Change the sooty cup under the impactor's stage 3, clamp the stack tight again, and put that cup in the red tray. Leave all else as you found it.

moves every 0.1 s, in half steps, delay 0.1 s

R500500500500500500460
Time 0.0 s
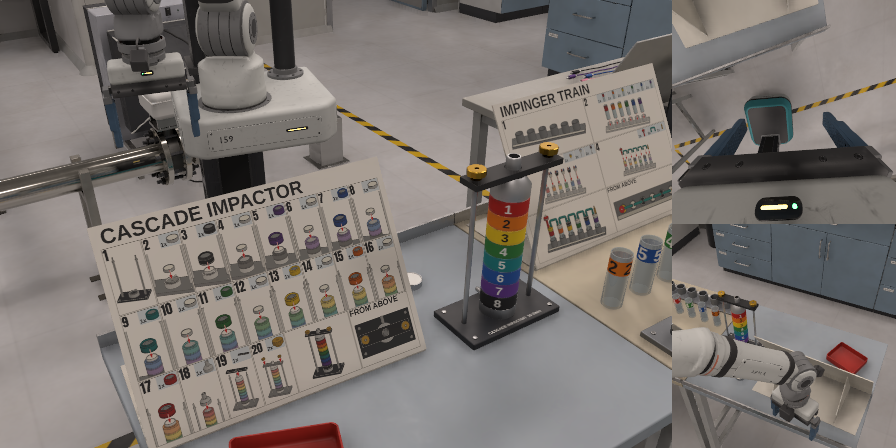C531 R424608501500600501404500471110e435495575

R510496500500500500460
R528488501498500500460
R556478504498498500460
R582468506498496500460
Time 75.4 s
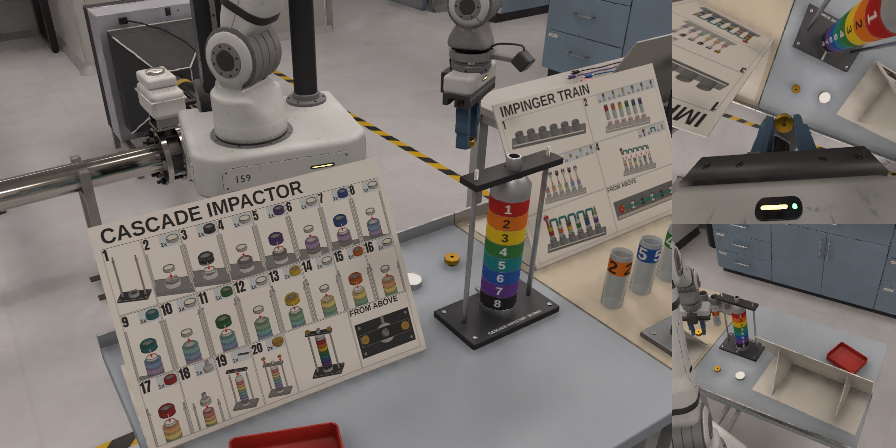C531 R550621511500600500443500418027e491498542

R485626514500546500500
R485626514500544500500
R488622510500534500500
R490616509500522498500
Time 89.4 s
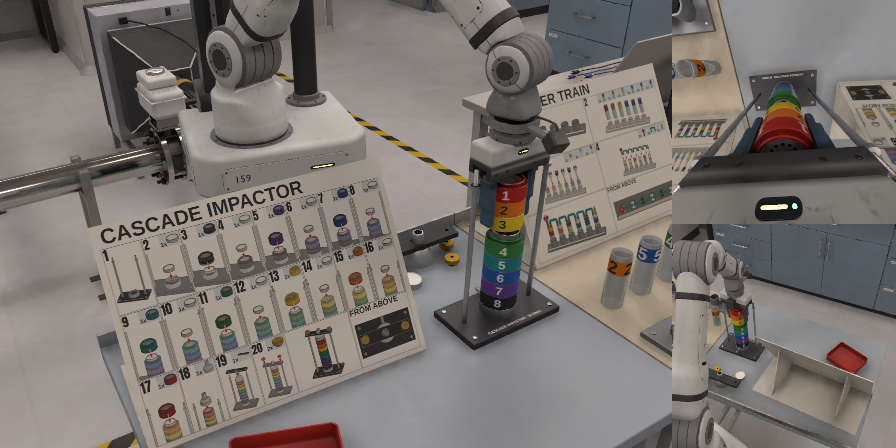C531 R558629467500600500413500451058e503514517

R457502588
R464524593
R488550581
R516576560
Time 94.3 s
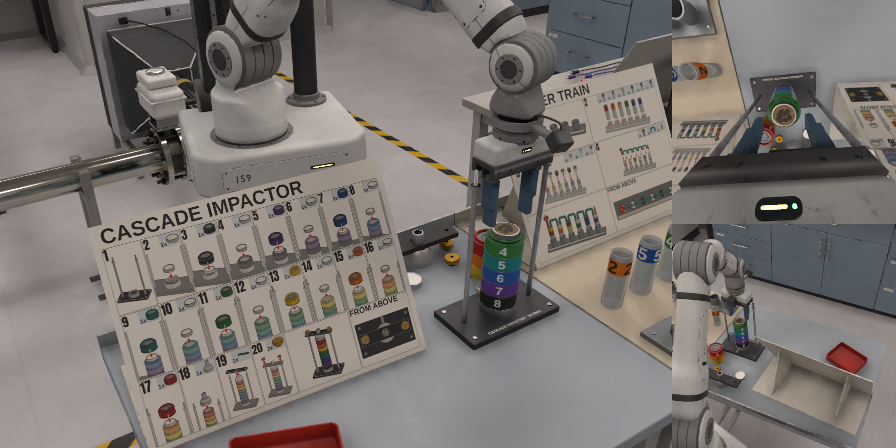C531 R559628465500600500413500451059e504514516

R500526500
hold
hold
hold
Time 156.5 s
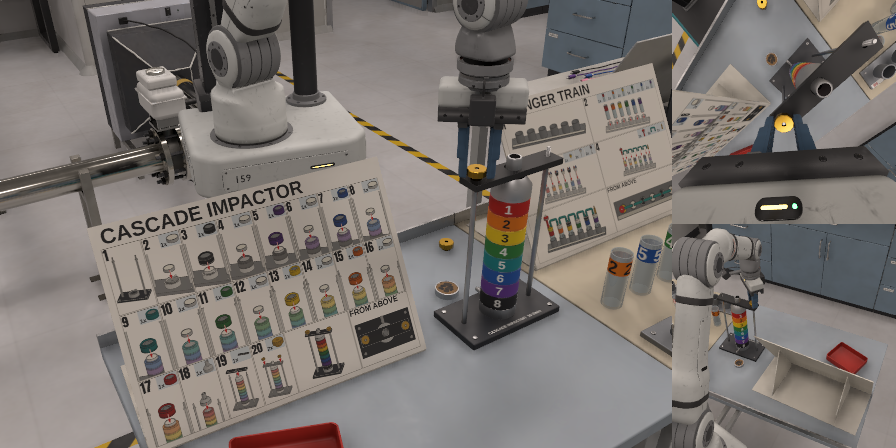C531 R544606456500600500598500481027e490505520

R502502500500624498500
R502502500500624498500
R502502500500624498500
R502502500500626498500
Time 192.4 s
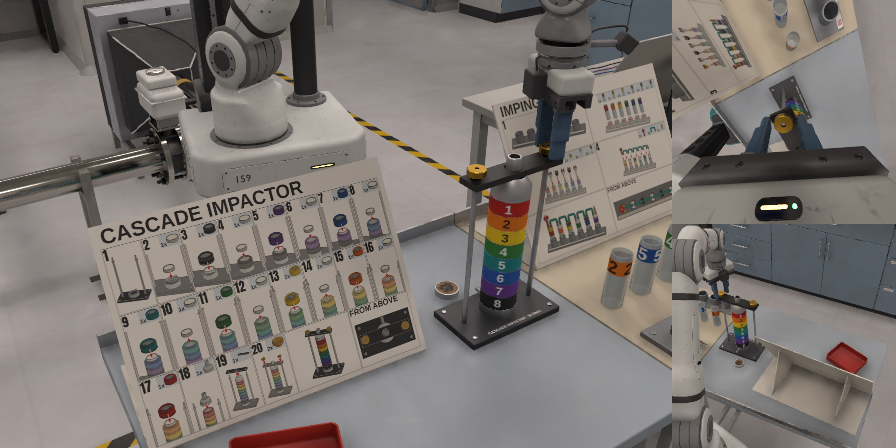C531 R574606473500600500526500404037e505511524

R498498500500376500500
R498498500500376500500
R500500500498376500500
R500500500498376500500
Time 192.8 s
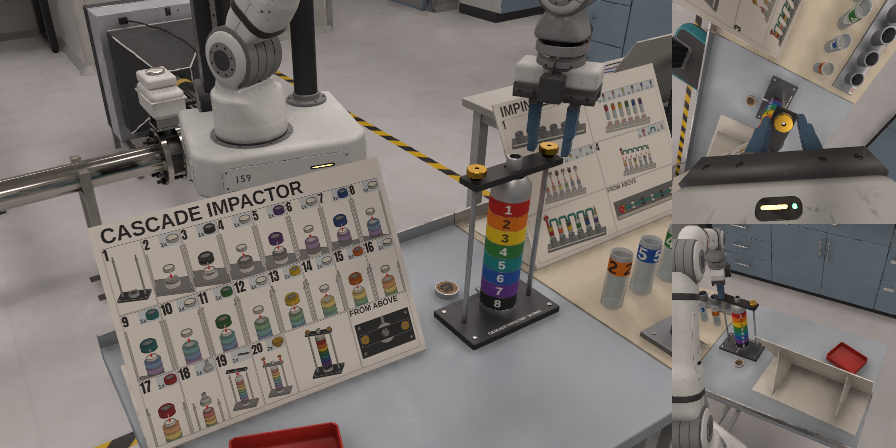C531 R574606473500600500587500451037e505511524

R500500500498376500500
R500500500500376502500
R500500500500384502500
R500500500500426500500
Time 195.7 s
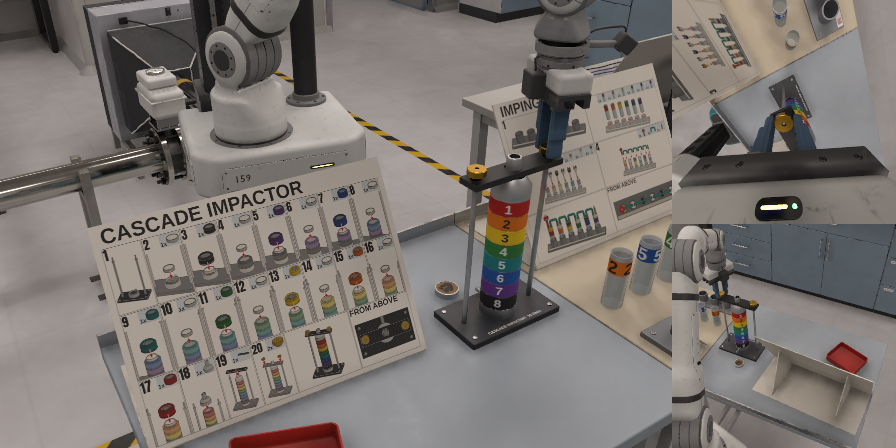C531 R573606473500600500504500400027e505511524

R502500498502626498500
R500500500502626498500
R500500500502628500500
R500500500502620500500
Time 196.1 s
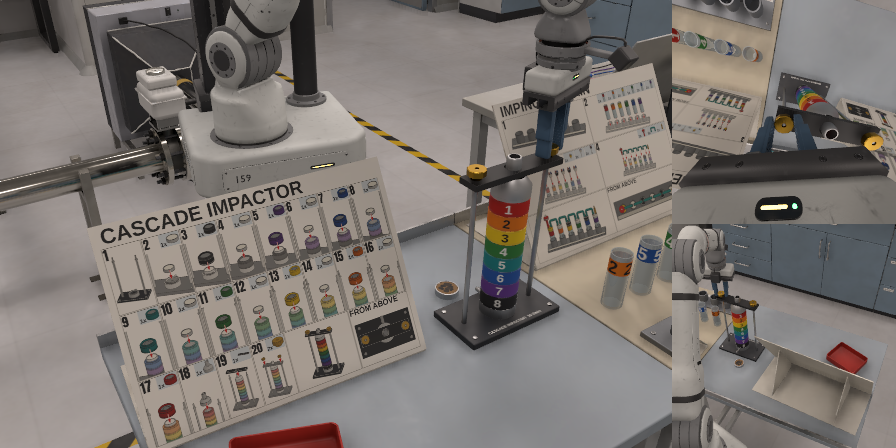C531 R574606473500600500425500434028e505511524

R500500500500576498500
R500500500500532498500
hold
hold
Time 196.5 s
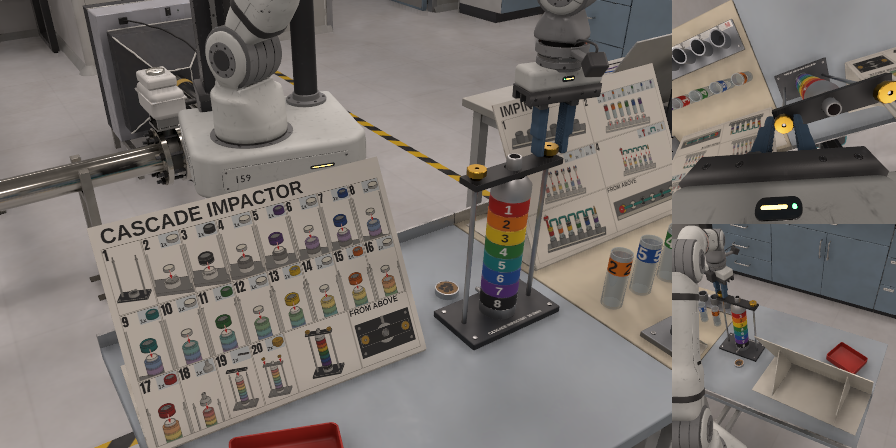C531 R574606473500600500404500474027e505511524

R500500500500502500528
hold
R500500500500500500500
hold
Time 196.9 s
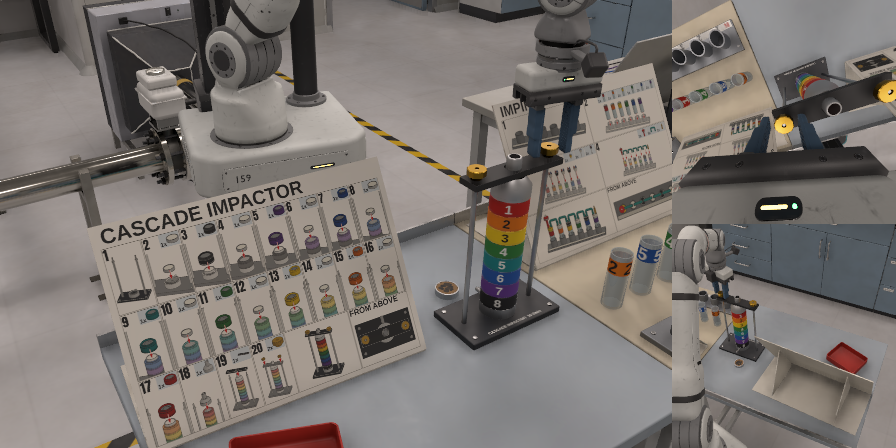C531 R574606473500600500403500474044e505511524

hold
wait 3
R500496502
R500482502
R497466504
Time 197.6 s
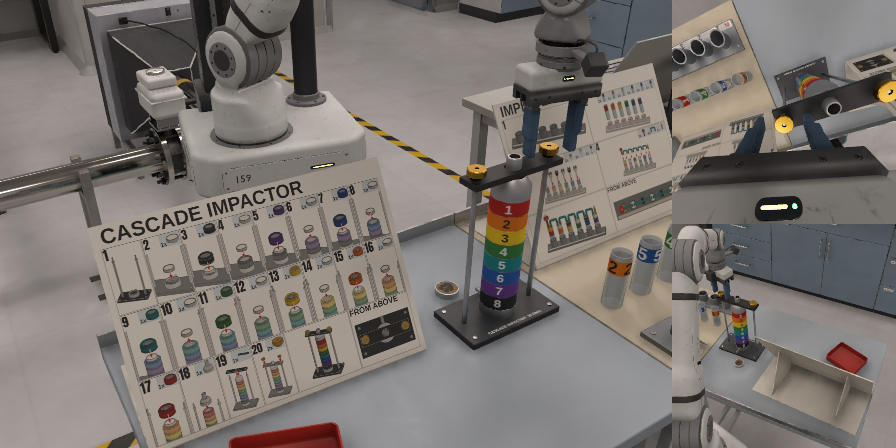C531 R574606473500600500403500474055e505511524

R489462516
R477470537
R463488563500496500500
R450504579500492500500
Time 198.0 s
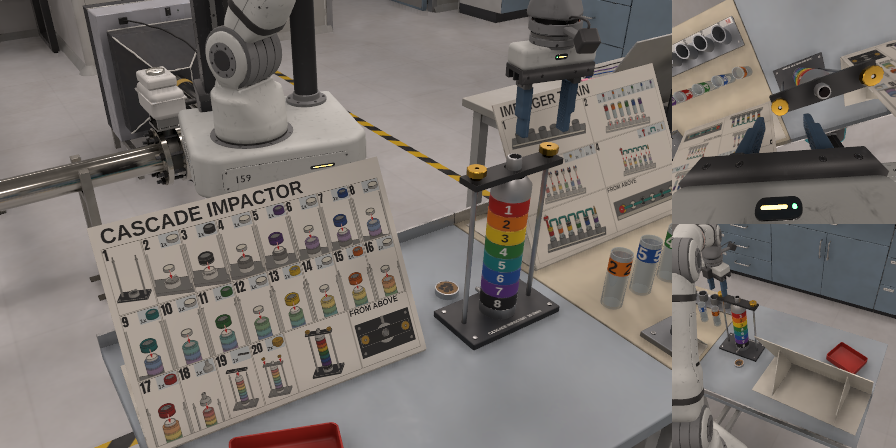C531 R571599478500600500404500474055e501507528

R443532571500490500500
R441558551500490500500
R448586521502490500500
R454600498502488502500
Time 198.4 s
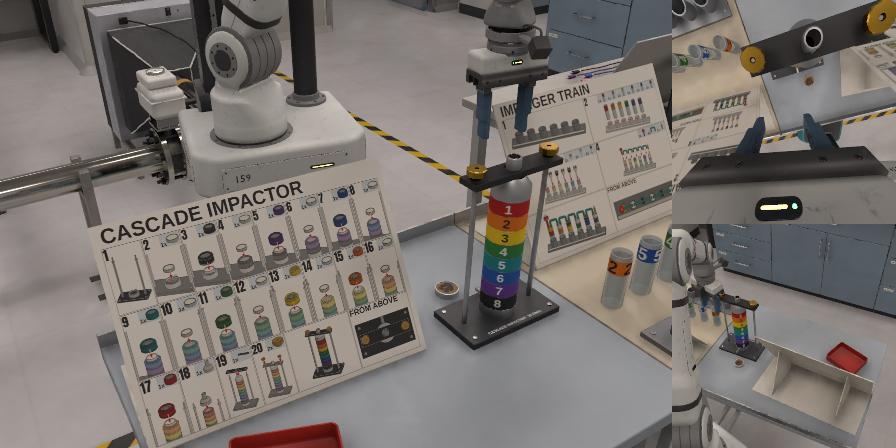C531 R560605491500600499405500468055e493500536

R458608483500488502500
R462610473500488500500
R464608472500490500500
R465608470500490500500
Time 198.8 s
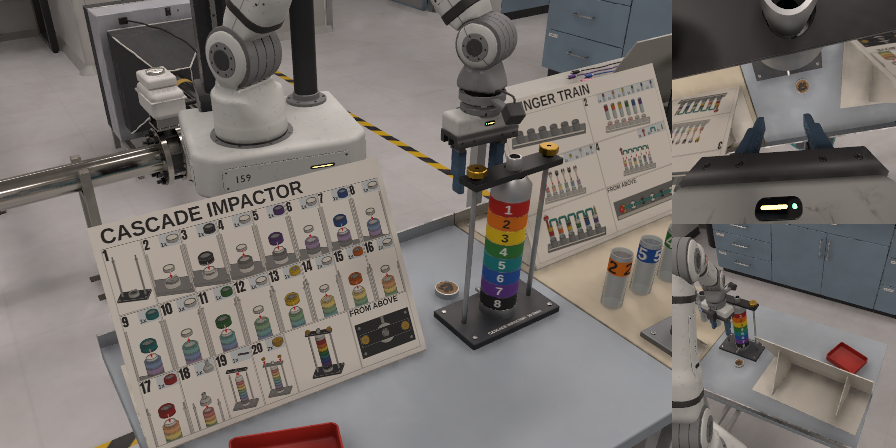C531 R550630488500600500409500459055e497504529

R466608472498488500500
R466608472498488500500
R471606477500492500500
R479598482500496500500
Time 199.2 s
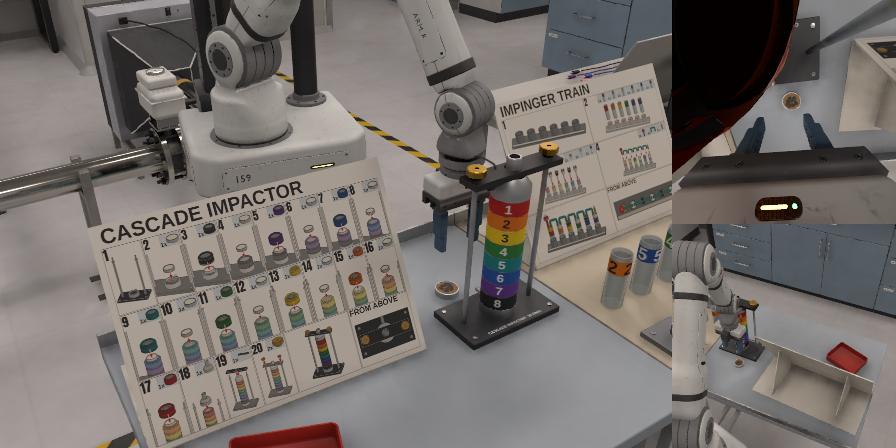C531 R544650483500600500412500452055e505514518

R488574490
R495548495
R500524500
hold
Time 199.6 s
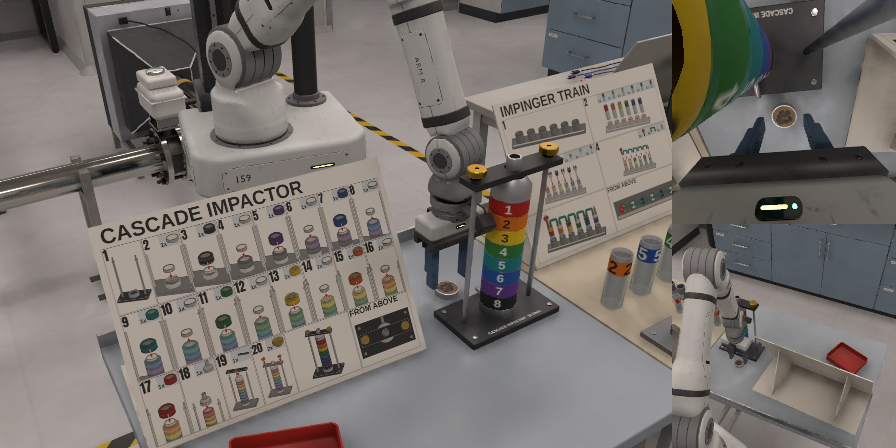C531 R541667480500600500413500451055e510524509

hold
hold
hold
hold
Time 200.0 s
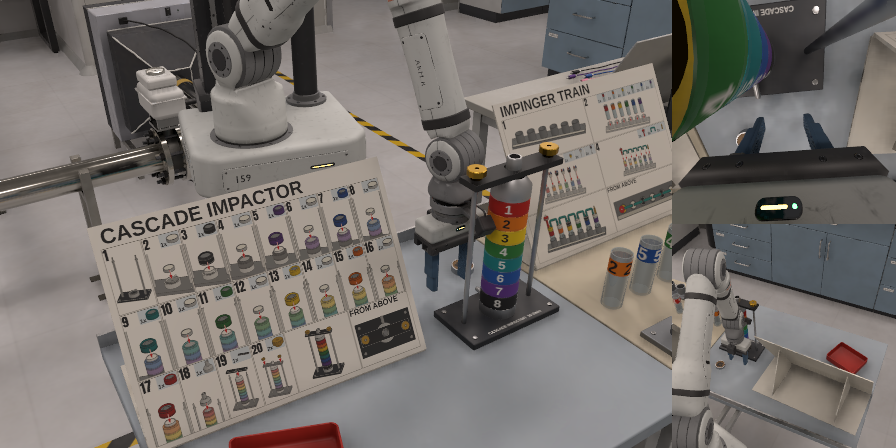C531 R541668480500600500413500451055e511525509

R503486507
R509476518
R520482538
R527496553
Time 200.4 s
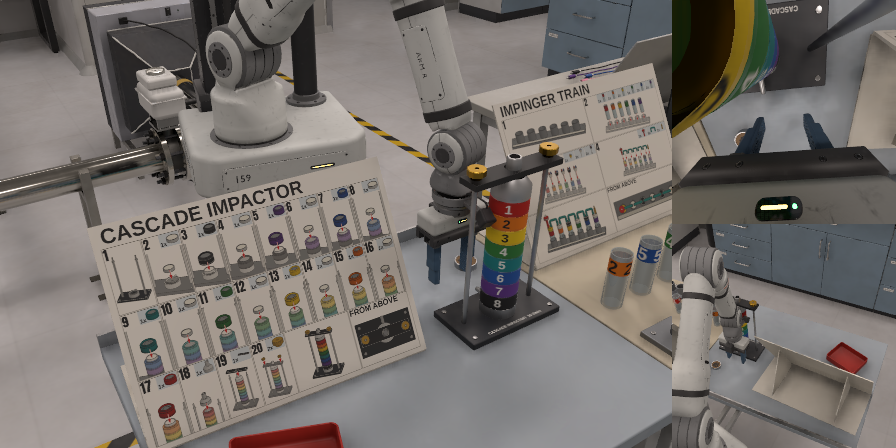C531 R542665483500600500413500451055e510523511

R525512545
R514520527
R505518509
hold
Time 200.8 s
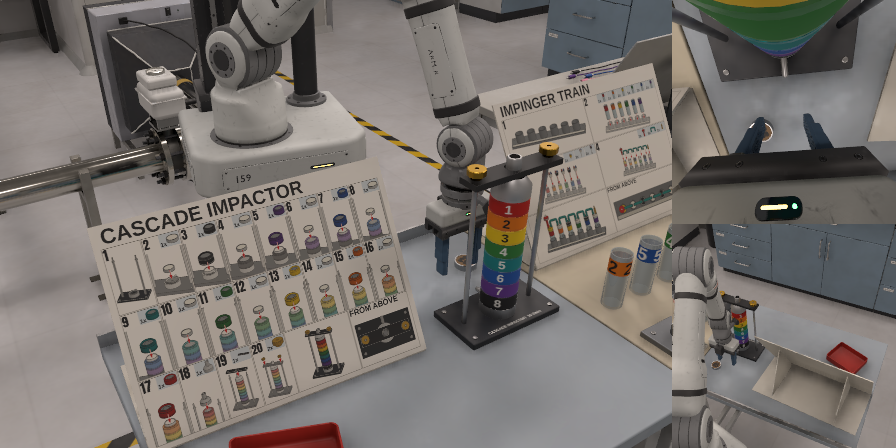C531 R547667490500600500413500451055e515524515

hold
hold
hold
R505488509
R509476518
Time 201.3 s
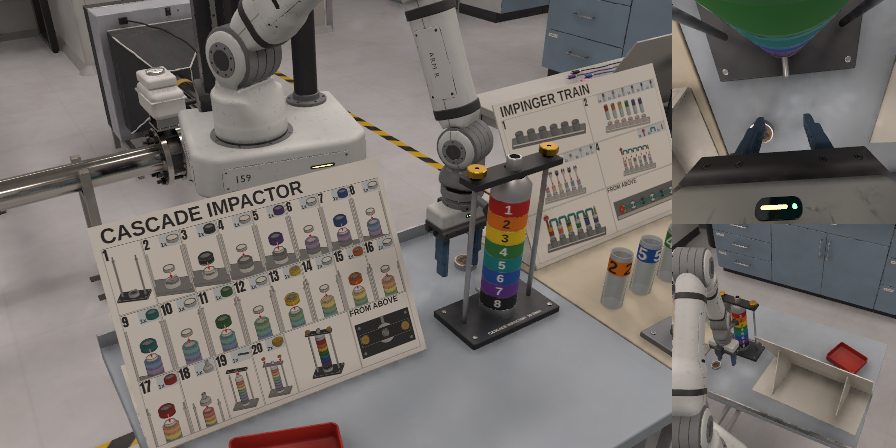C531 R547668490500600500413500451055e515524515

R520480538
R528494551
R525512545
R516522527
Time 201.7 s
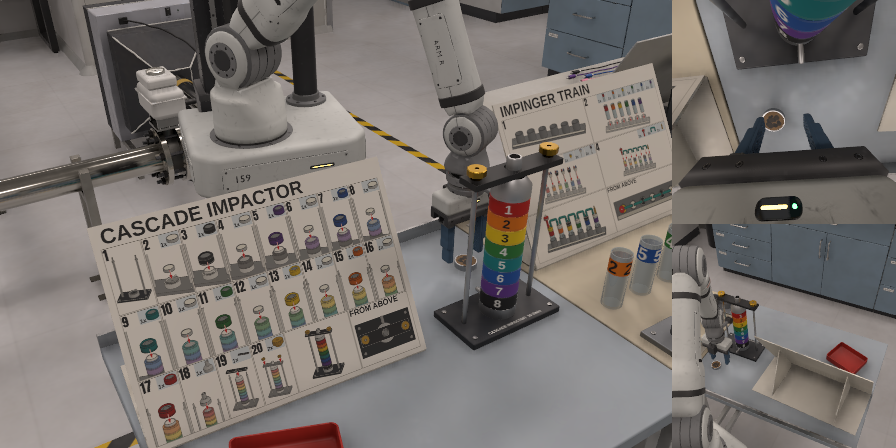C531 R549665496500600500413500451055e516522521

R505518509
R502506502
hold
hold
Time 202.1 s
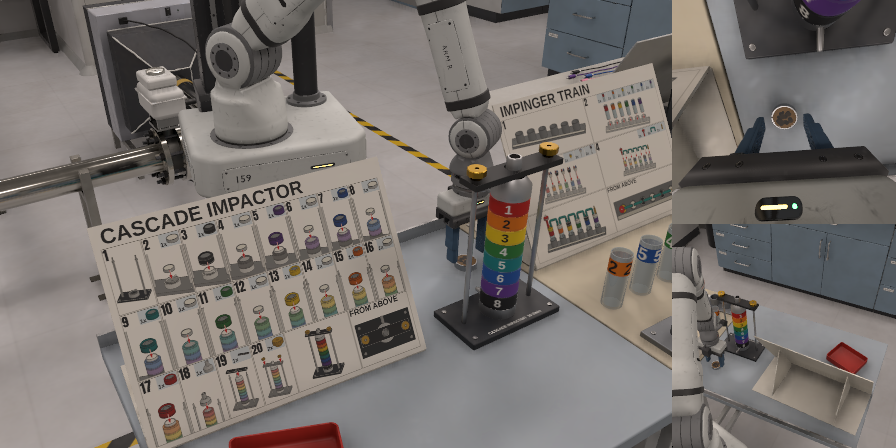C531 R552668501500600500413500451055e519524522

hold
R500508500
R500516498
R500518498
R500514498
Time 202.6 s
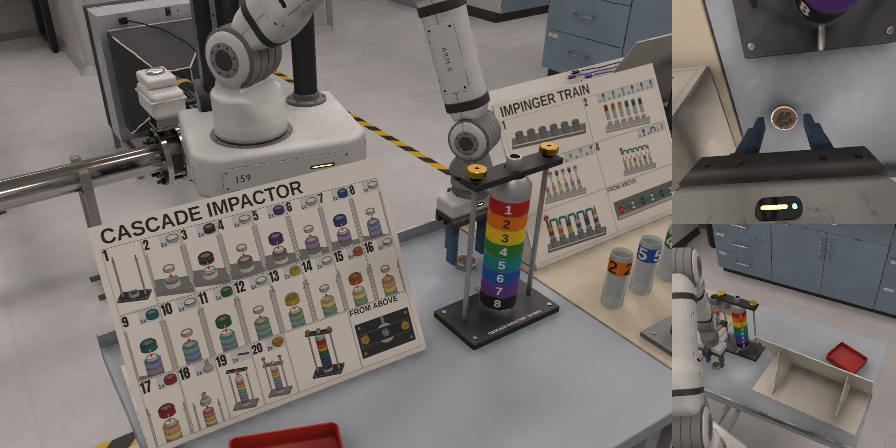C531 R552669501500600500413500451055e520525521

R498508500
hold
hold
R500500502
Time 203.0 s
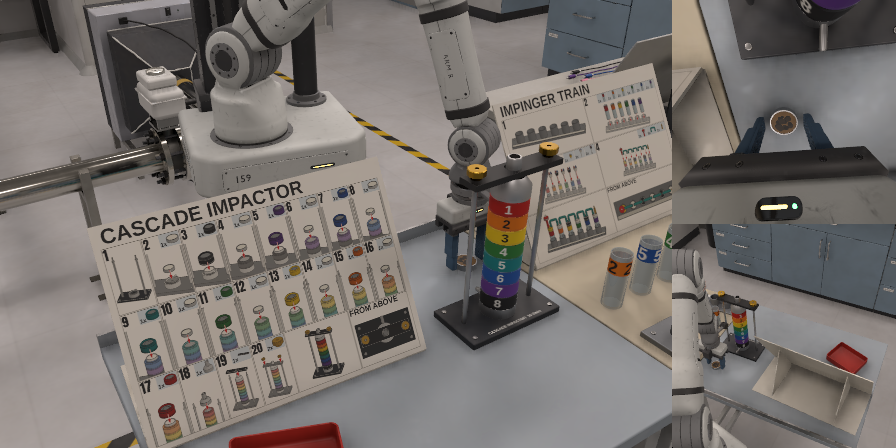C531 R552671500500600500413500451055e521527520

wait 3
R500500500500498500479
hold
R500500500500500500500
hold
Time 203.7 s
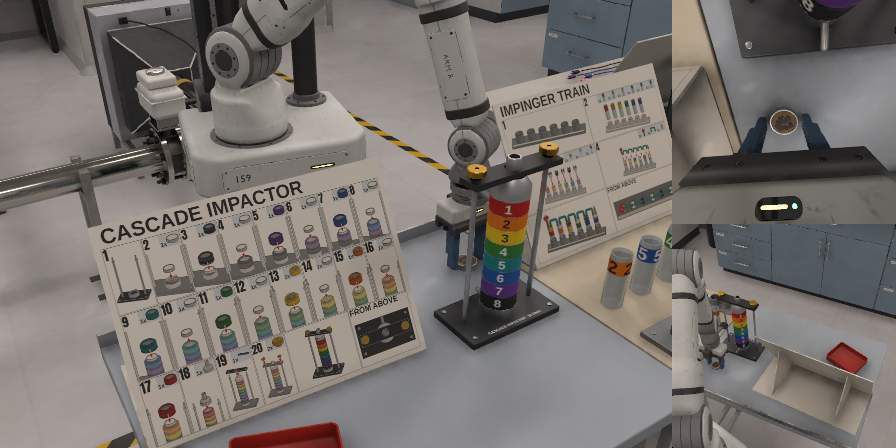C531 R552672501500600500413500450050e521527520

hold
hold
R500492500500500500494
R500476500
R500452500
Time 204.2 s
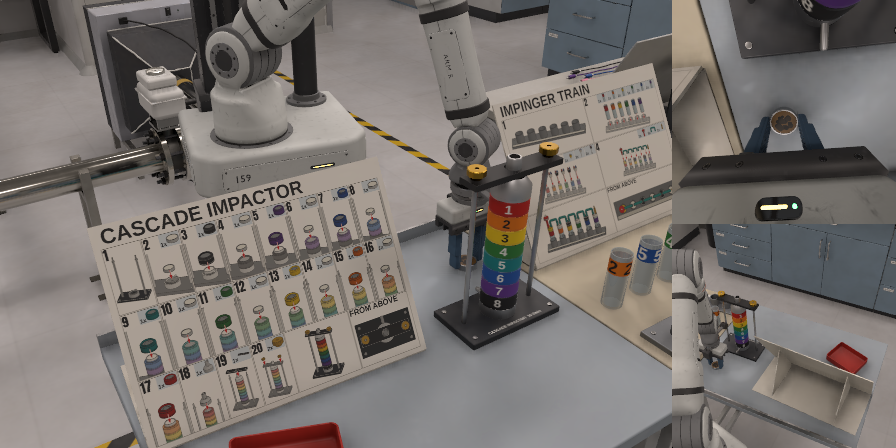C531 R552671500500600500413500450039e521526520

R500428500
R500404500
R498386502500502500500
R498374502500504500500
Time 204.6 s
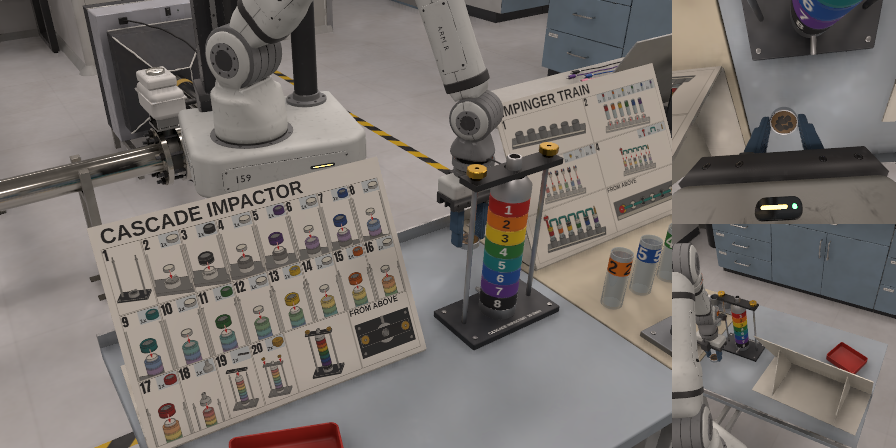C531 R552657500500600500413500450039e513517525

R498372500500504500500
R497374493500504500500
R489378484502506500500
R476396463502506502500
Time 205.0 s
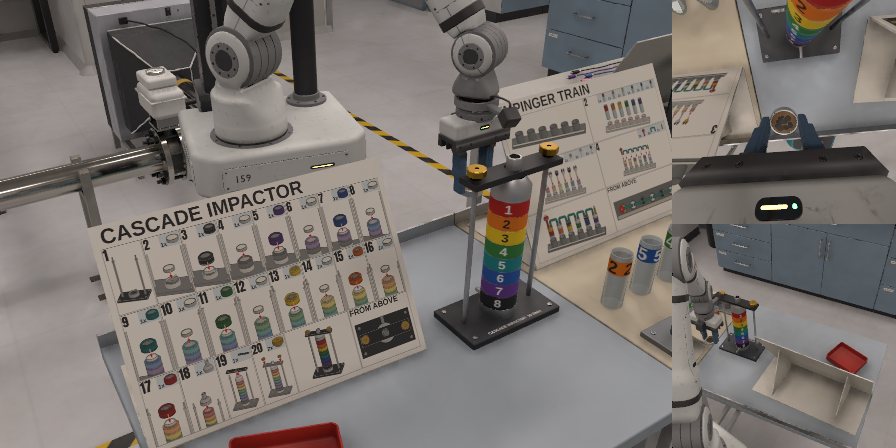C531 R552631500501600499412500453039e498503534

R460422438500506502500
R447456416
R438482400500504500500
R433496393500506500500
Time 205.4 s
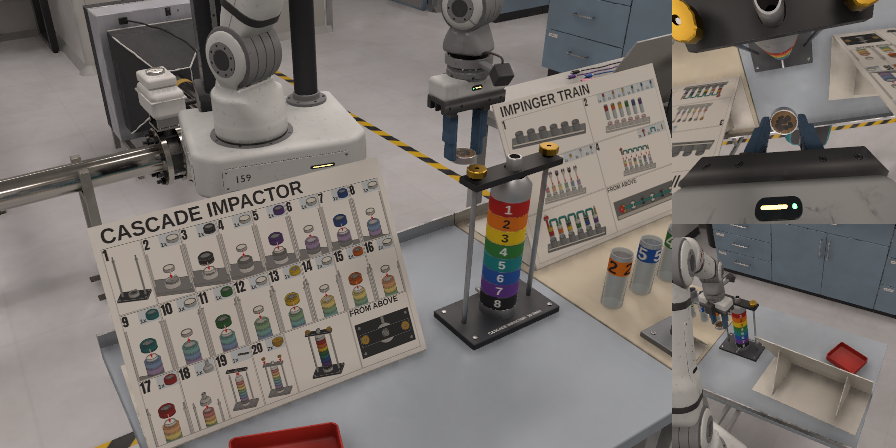C531 R546614491500600500410500456039e487498535

R431500391498506500500
R431500391498506502500
R431502391498506502500
R431502391500506502500
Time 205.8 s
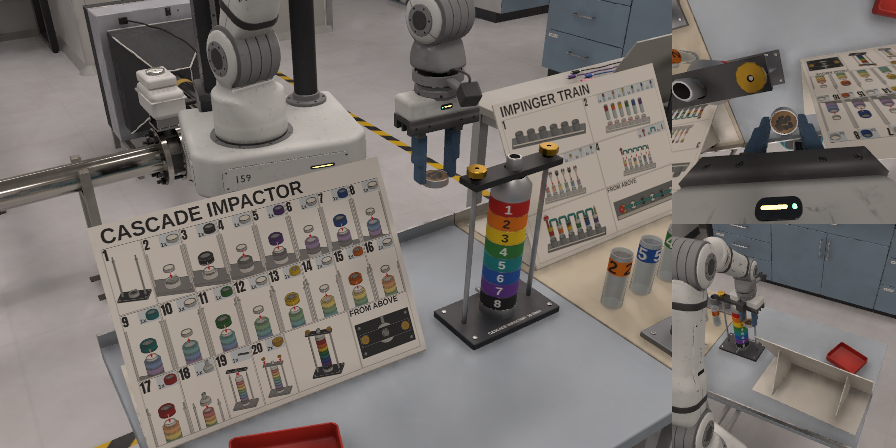C531 R530613466501600500408501460039e483500526

R431500391500506502500
R431500393498506500500
R431500391498506500500
R431500393
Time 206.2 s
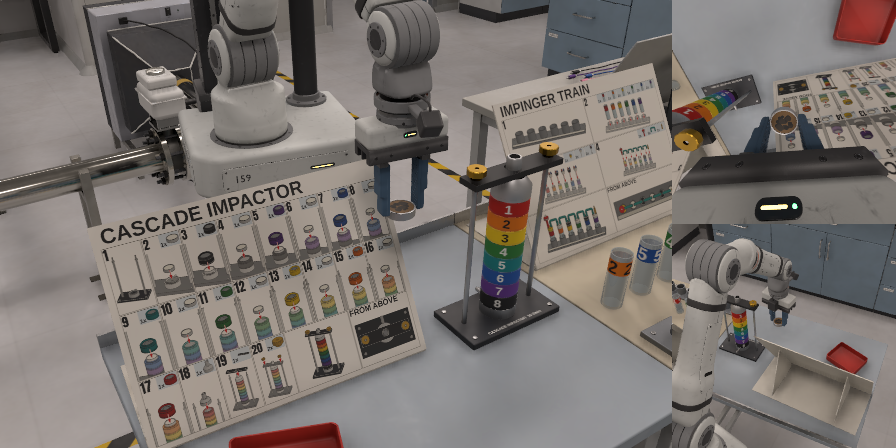C531 R516613444500600500407500464039e479504514

R431500391498504502500
R431500393498506502500
R431500393500506500500
R431500393500506500500
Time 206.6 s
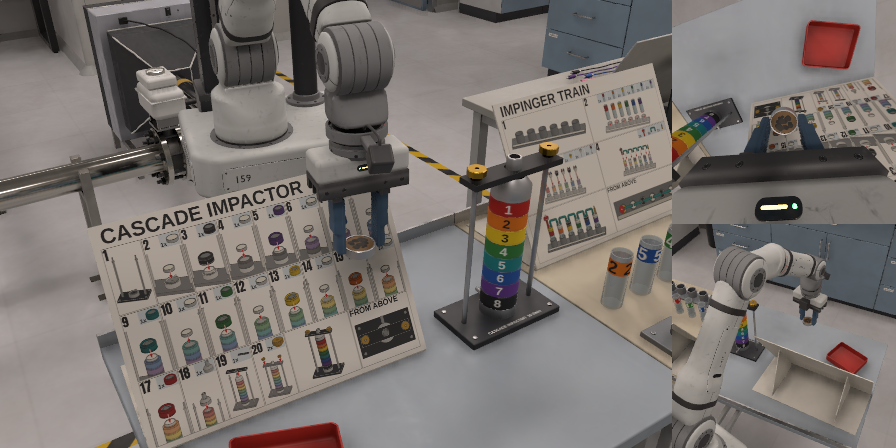C531 R501613421500600500405500468039e475512500

R431500391498506500500
R434508397498506502500
R441526407498506502500
R452558423
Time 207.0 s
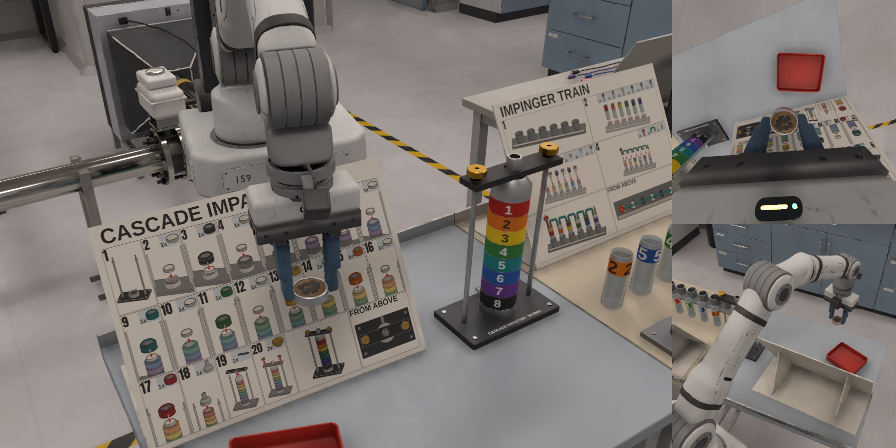C531 R488613401500600500404501471039e469525486

R469590446500504500500
R483614471500504500500
R494624489498504500500
R498622498498504500500
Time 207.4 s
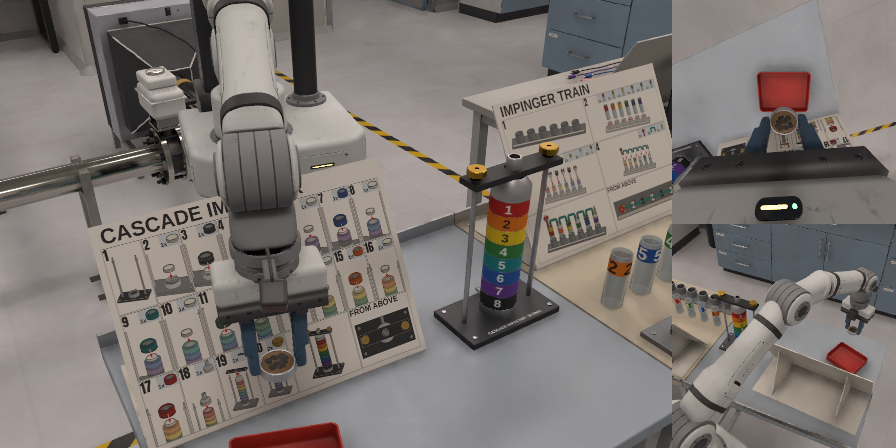C531 R478631387500600501403500475039e467541474

R502614500
R502594500
R502566502
R500536502
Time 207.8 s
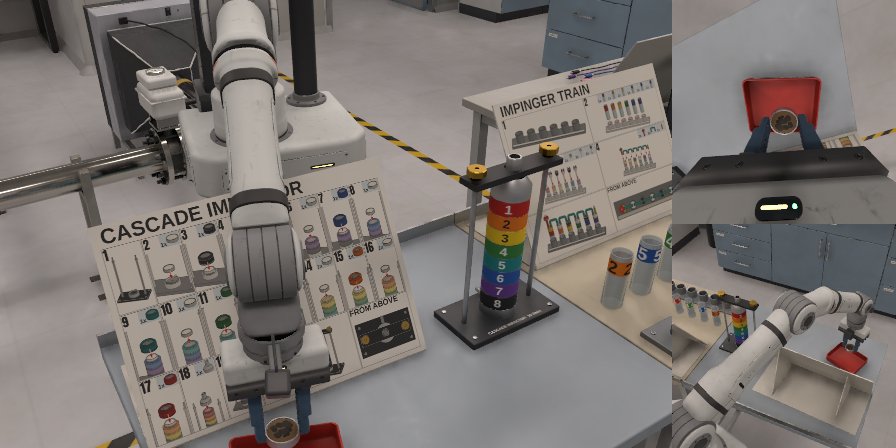C531 R478655387500600500403500476039e468553469

R500514502
R500502500
hold
hold
hold
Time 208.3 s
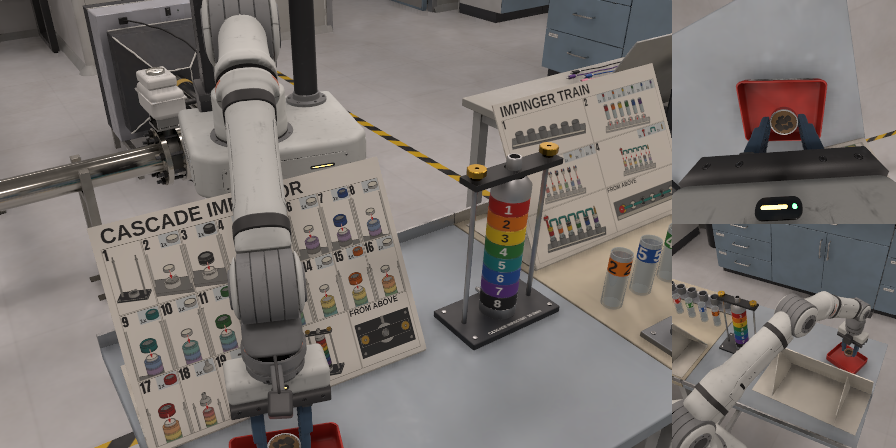C531 R478660387500600500403500476039e468555468

R508514503
R513532506
R511546506
R504546503
R500538500
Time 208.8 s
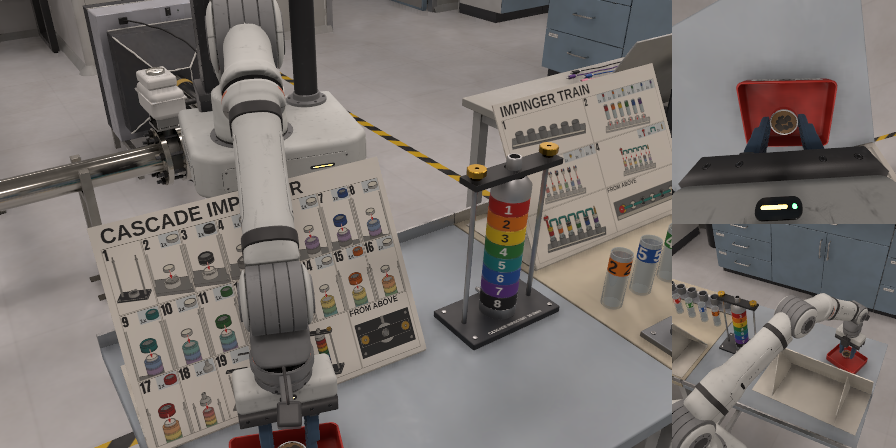C531 R480665388500600500403500476039e469558467

R500528500
R500514500
hold
hold
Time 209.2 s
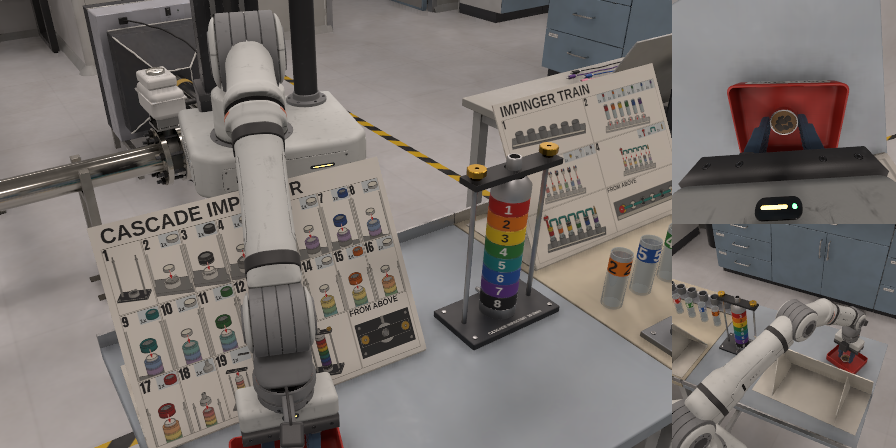C531 R480671388500600500403500476039e469562466

R498502500500500500516
hold
hold
hold
hold
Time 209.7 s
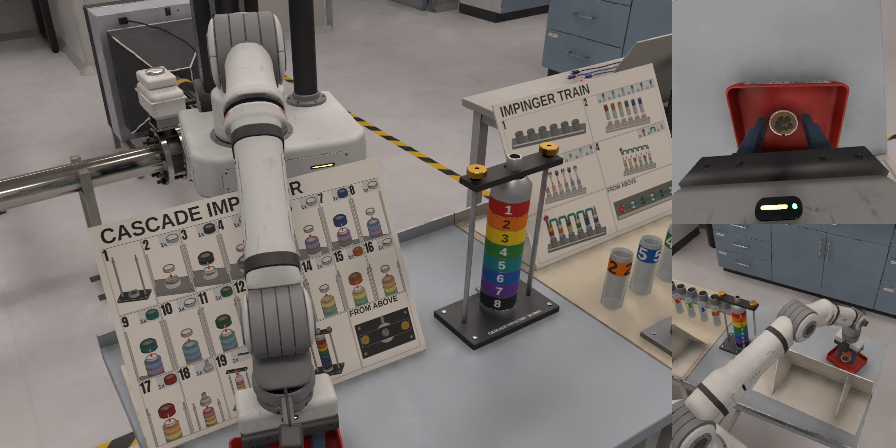C531 R480672388500600500403500476055e469562466

hold
R500498500
hold
R500488502
R500474502
R500450502
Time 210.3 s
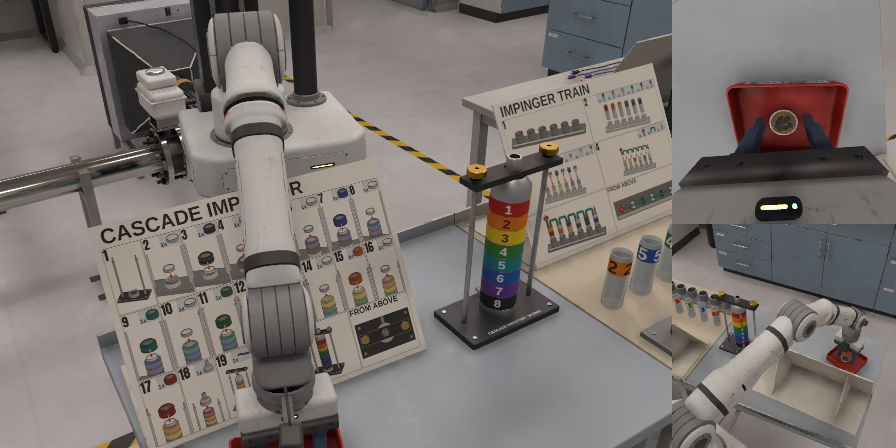C531 R480671388500600500403500476055e469562466

R500426502
R499406508
R497396520
R495398532
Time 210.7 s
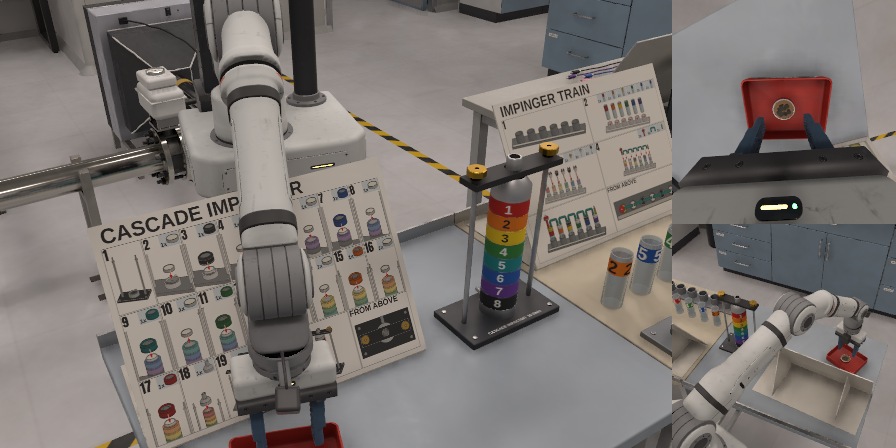C531 R480659388500600500403500476055e468552469

R493406539
R494426537
R495448530
R497472518
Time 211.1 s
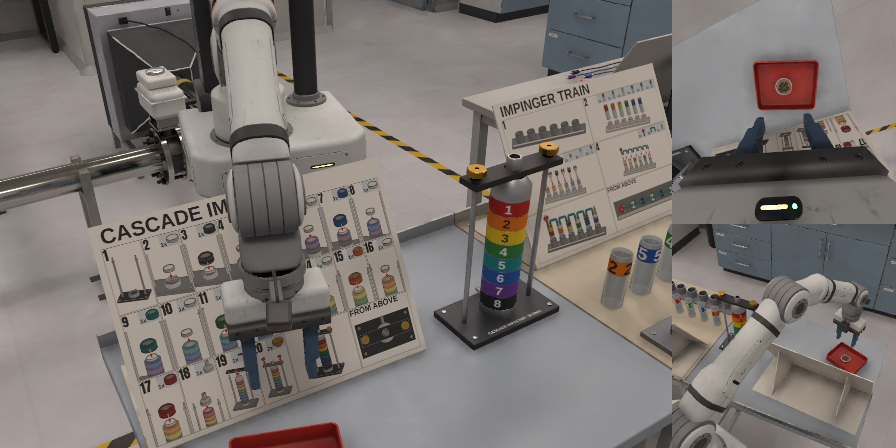C531 R479637395500600499403500476055e467535478

R499488508
hold
hold
hold
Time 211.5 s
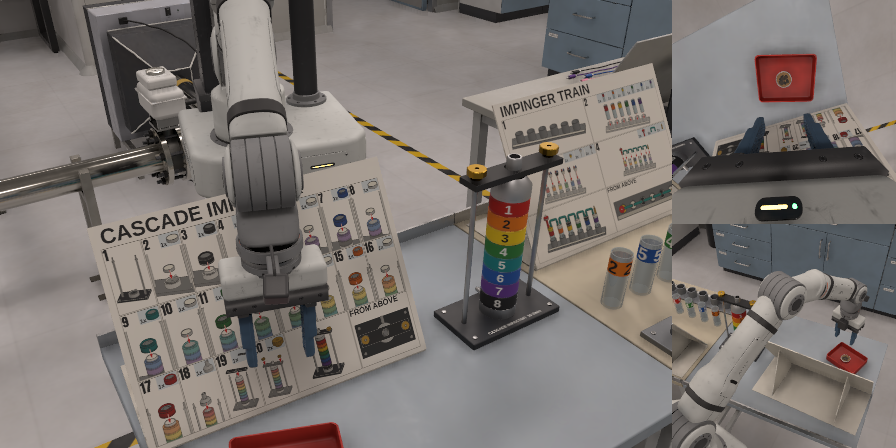C531 R479634398500600500403500476055e467532480

hold
hold
hold
hold
